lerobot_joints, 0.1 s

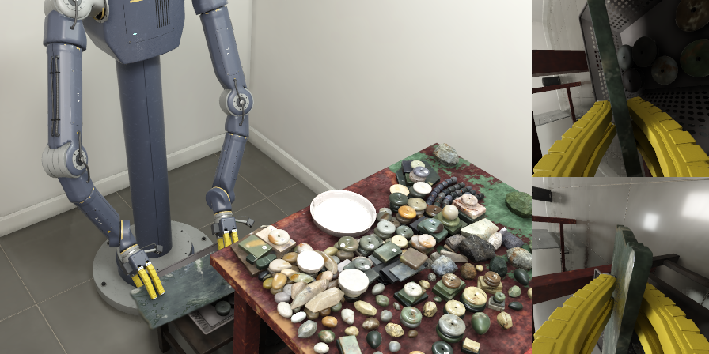R joints 35 28 -122 59 -24 -61 -104, 489 -303 464, 80 1 -60, -60 -1 -80, 9. L joints 29 3 -108 37 -49 -36 65, 518 -13 449, 71 -37 -60, -60 13 -79, 10. Camera 1633 -980 1963, -56 56 -61, 68 73 5
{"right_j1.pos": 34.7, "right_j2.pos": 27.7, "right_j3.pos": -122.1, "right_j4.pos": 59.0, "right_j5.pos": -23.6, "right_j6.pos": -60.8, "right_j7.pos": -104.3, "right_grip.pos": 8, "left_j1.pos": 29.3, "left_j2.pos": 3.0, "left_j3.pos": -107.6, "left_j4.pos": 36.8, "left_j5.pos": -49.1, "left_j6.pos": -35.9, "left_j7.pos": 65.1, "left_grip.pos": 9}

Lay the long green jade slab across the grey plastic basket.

{"right_j1.pos": 32.9, "right_j2.pos": 26.5, "right_j3.pos": -121.7, "right_j4.pos": 56.0, "right_j5.pos": -25.4, "right_j6.pos": -61.9, "right_j7.pos": -102.4, "right_grip.pos": 3, "left_j1.pos": 28.9, "left_j2.pos": 2.1, "left_j3.pos": -108.2, "left_j4.pos": 34.8, "left_j5.pos": -49.6, "left_j6.pos": -35.0, "left_j7.pos": 64.4, "left_grip.pos": 0}
